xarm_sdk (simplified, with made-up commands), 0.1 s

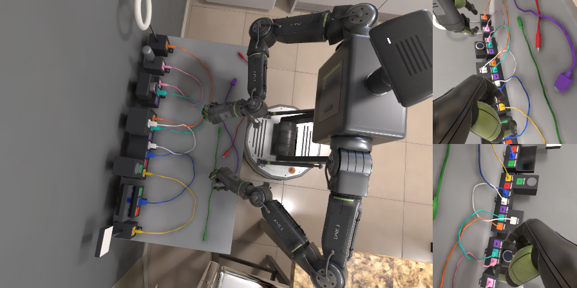R 484 40 131, 59 -48 -64, 64 77 2, 19, tips 15 23 124, 15 71 125, 6 43 74, -10 40 66, -21 39 59. L 420 330 104, 63 37 -68, -50 87 1, 19, tips 15 -23 124, 15 -71 125, 7 -43 74, -10 -41 66, -21 -39 60. Base. Camera 417 319 1131, 2 -14 -99, -99 -15 1
right.set_servo_cartesian([484.5, 39.9, 131.1, 178.7, 50.0, 139.1])
right.set_gripper_position(173)
right.move_thumb(15.0, 22.6, 124.0)
right.move_index(15.3, 70.9, 125.1)
right.move_middle(6.3, 43.2, 73.9)
right.move_ring(-9.7, 39.9, 65.7)
right.move_little(-21.0, 39.4, 59.3)
left.set_servo_cartesian([420.4, 330.5, 103.7, 179.0, 47.2, -150.9])
left.set_gripper_position(168)
left.move_thumb(15.1, -23.0, 123.9)
left.move_index(15.3, -70.6, 125.2)
left.move_middle(6.7, -43.3, 73.9)
left.move_ring(-9.5, -40.5, 65.6)
left.move_little(-21.4, -38.9, 59.7)
base.move(0.0, 0.0, 0.0)

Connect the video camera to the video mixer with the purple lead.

right.set_servo_cartesian([472.6, 15.5, 125.7, 179.6, 50.6, 132.0])
right.set_gripper_position(174)
right.move_thumb(15.1, 22.4, 124.0)
right.move_index(15.2, 71.0, 125.0)
right.move_middle(6.2, 43.2, 73.9)
right.move_ring(-9.8, 40.4, 65.3)
right.move_little(-20.7, 39.4, 59.4)
left.set_servo_cartesian([384.4, 311.2, 85.9, 178.7, 50.7, -148.9])
left.set_gripper_position(169)
left.move_thumb(15.2, -22.9, 123.9)
left.move_index(15.3, -70.7, 125.1)
left.move_ring(-9.6, -40.3, 66.2)
left.move_little(-21.0, -39.0, 59.1)
base.move(0.1, 0.2, 0.0)
